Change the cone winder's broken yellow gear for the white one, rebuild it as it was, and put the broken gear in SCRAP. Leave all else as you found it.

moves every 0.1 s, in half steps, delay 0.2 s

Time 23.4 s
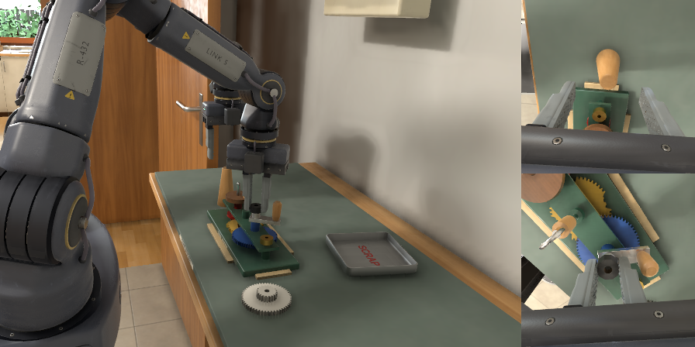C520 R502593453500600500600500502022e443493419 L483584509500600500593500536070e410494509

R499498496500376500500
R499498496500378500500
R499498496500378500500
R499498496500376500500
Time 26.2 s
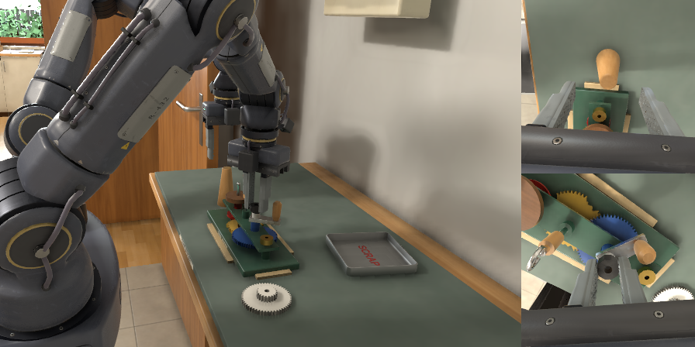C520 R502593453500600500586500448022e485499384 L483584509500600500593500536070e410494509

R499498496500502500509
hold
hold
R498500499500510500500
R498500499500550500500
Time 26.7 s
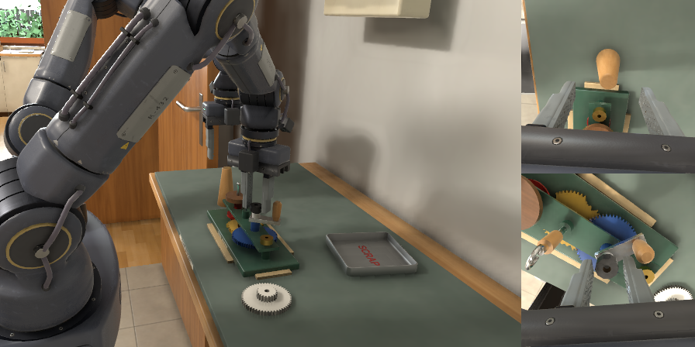C520 R502592452500600500585500448032e485499384 L483584509500600500593500536070e410494509

R498500499500594500500
R498498499500618500500
R498498500500624500500
R498498500500626500500e471484522
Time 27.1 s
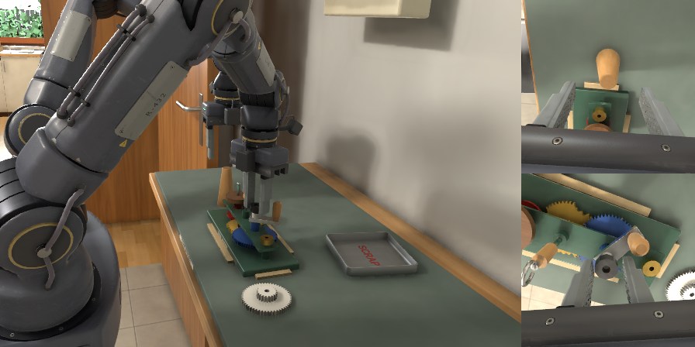C520 R502593452500600500554500416031e482496386 L483584509500600500593500536070e410494509

R498500499500624500500
R498498499500624500500
R500498498500624500500
R500498498500624500500
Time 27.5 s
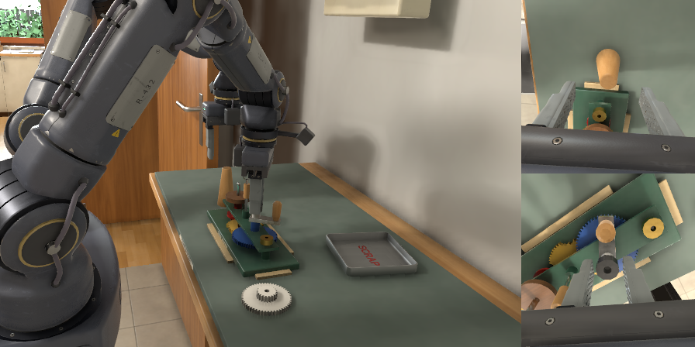C520 R502593452500600500468500405031e476493390 L483584509500600500593500536070e410494509

R500500498500624500500
R498500499500626500500
R498498499500624500500e468492527
R499498496500622500500
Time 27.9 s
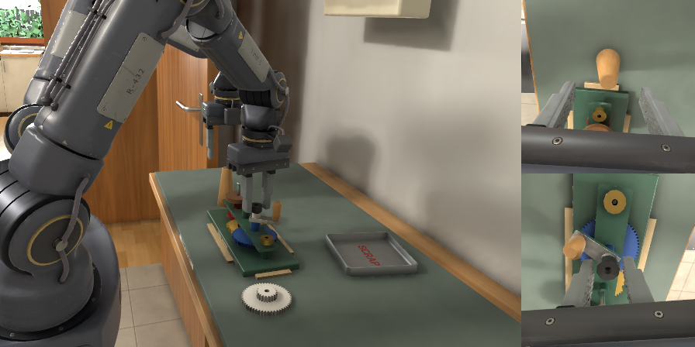C520 R502593453500600500402500478031e471491394 L483584509500600500593500536070e410494509

R500498498500624500500
R500500498498626500500
R498500499500624500500
R498498499500624500500
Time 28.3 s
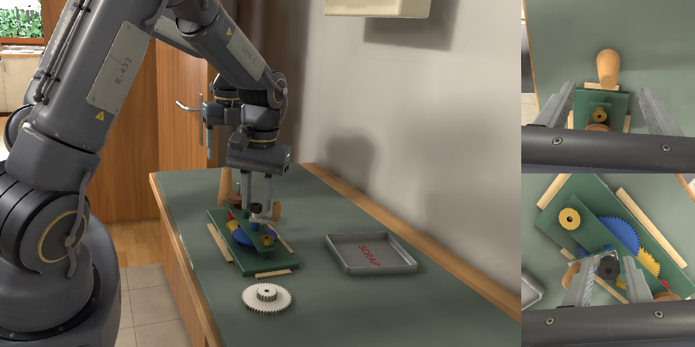C520 R502593452500600500415500553031e464490400 L483584509500600500593500536070e410494509

R498498499500624500500
R500498498500626500500e464502536
R500498498500624500500
R498500499500620500500
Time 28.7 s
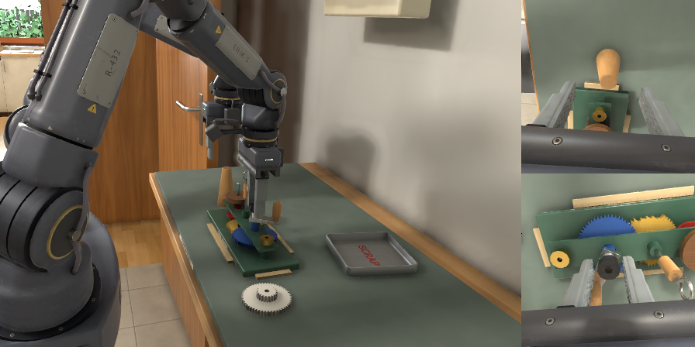C520 R502593453500600500489500599031e457489406 L483584509500600500593500536070e410494509

R498500499500624500500
R499500496500624500500
R499498496500624500500
R500498498500622500500
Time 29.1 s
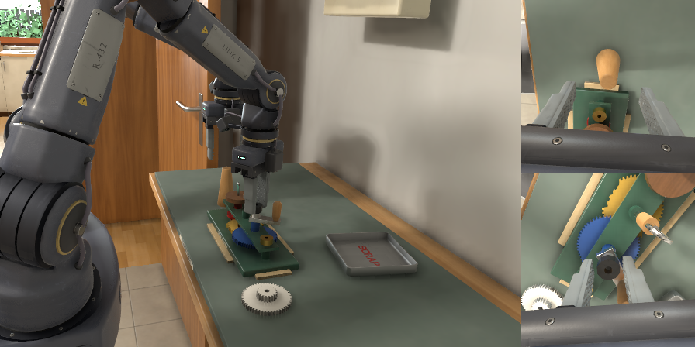C520 R502593453500600500571500571031e449491413 L483584509500600500593500536070e410494509

R498500499500626500500
R500500498500624500500e459524548
R500498498500616500469
R500498498500572500500
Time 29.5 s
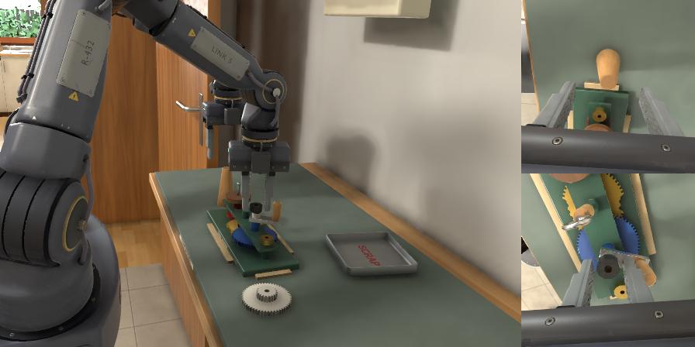C520 R502593452500600500599500489031e441494421 L483584509500600500593500536070e410494509

R498500499500530500500
R499500496
hold
hold
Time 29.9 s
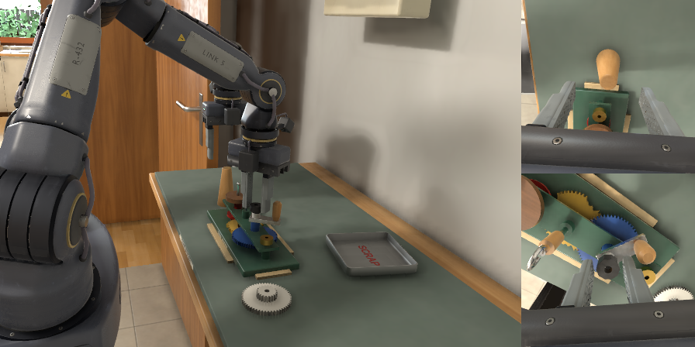C520 R502593453500600500585500447023e438497425 L483584509500600500593500536070e410494509

R499498496500490498500
R499498496500450500500
R499498496500404500500
R499498496500380500500
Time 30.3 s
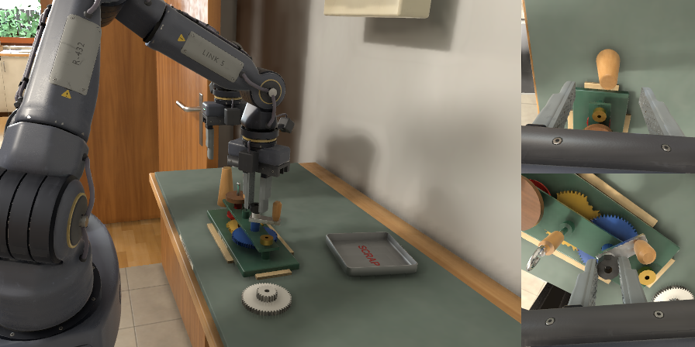C520 R502593453500600500588500452022e440496423 L483584509500600500593500536070e410494509

R499498496500376500500
R499498496500378500500
R499498496500374500500
R499498496500376500500
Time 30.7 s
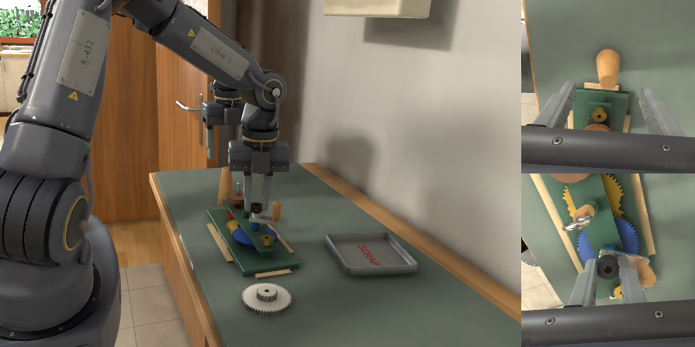C520 R502593453500600500594500534022e448491415 L483584509500600500593500536070e410494509

R499498496500378500500
R497498497500376500500
R497498497500378500500
R497498497500374500500
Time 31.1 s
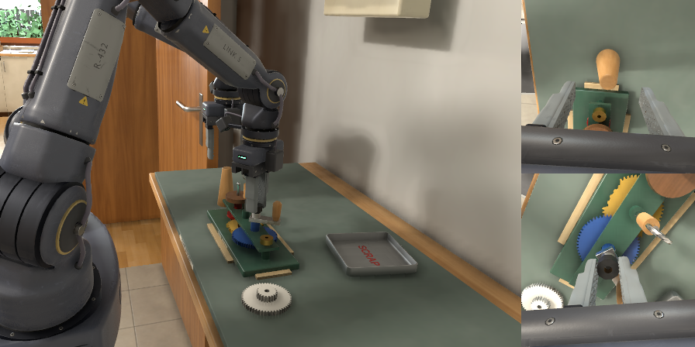C520 R502593453500600500532500595022e455490407 L483584509500600500593500536070e410494509

R497498497500376502500e532502473
R499498496500374502500
R499498496500378502500
R499498496500378502500
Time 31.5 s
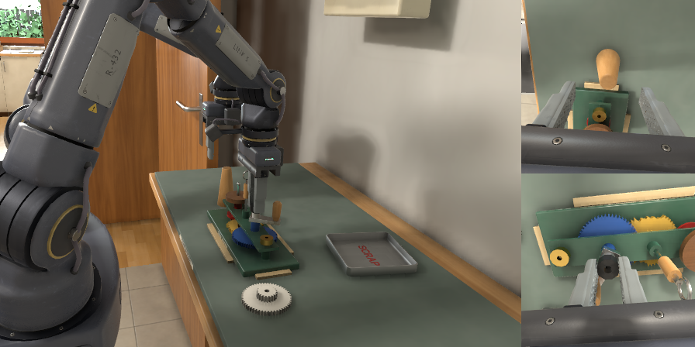C520 R502592453500600499445501584022e462490401 L483584509500600500593500536070e410494509

R499498496500376502500
R499498496500374500500
R499498496500376500500
R499498496500374502500
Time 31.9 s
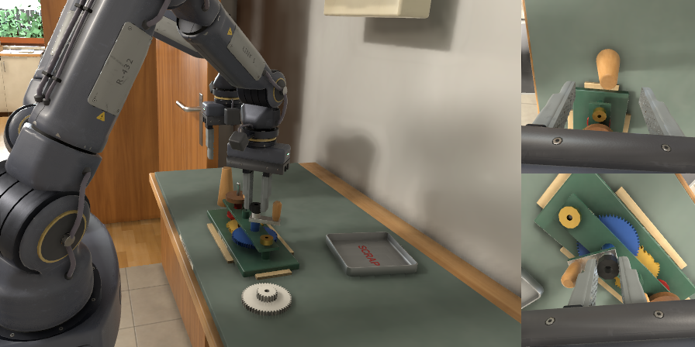C520 R502592453500600500401500510022e469491395 L483584509500600500593500536070e410494509

R499498496500376500500e525508483
R499498496500378500500
R499498496500376500500
R499498496498374500500
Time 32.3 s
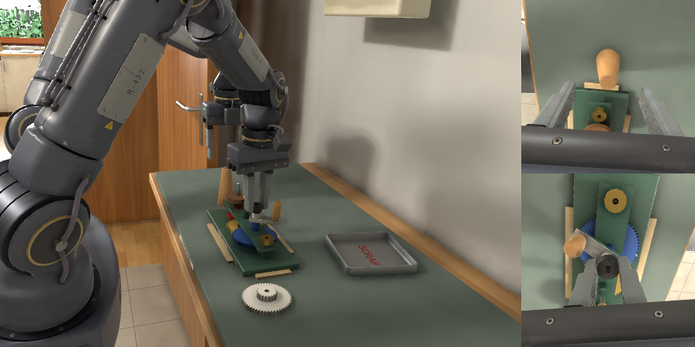C520 R502592453501600500430501428022e474493391 L483584509500600500593500536070e410494509

R499498496498376500500
R499498496500378500500
R499498496500374500500
R499496496498374500500
